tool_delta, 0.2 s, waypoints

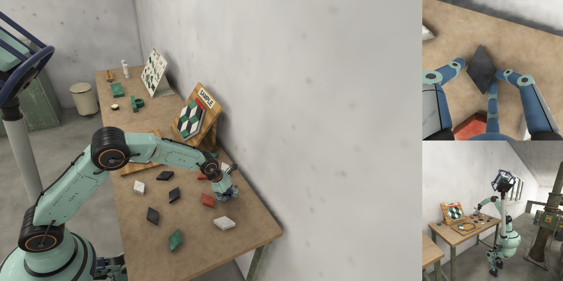R 110 851 660, 43 90 11, 12 6 -99, 46, tips 0 -62 147, 13 8 147, -13 8 146. Base. Camera 871, 2 63 77, 100 -3 0

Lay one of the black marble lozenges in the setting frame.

R500500500500500500487t500510500i496497500m504497500 B500500500
